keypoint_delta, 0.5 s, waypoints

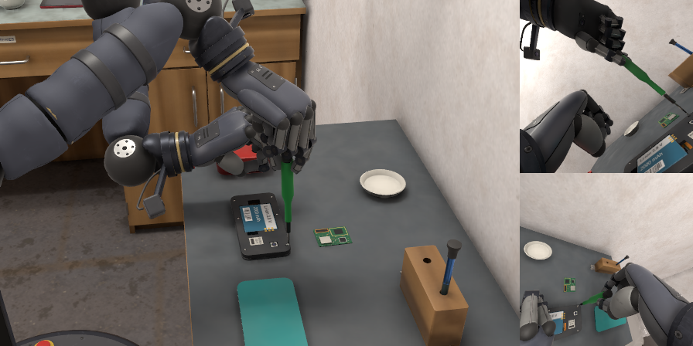R 30 463 716, 5 100 -7, 91 -8 -40, 2, tips 17 35 124, 17 59 125, 6 45 63, -10 43 56, -22 42 50. L 33 530 831, 85 49 19, -51 86 6, 0, tips 21 -44 80, 18 -48 125, 6 -43 74, -10 -40 67, -22 -39 60. Base. Camera 1489, 0 56 83, 100 1 0

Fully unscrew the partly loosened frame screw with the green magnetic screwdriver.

R499501500505500498497501502t503522491i502478490m500500500r500499500l500500500 Lt500500499i500500500m500500500r500500500l500500500 B500500500
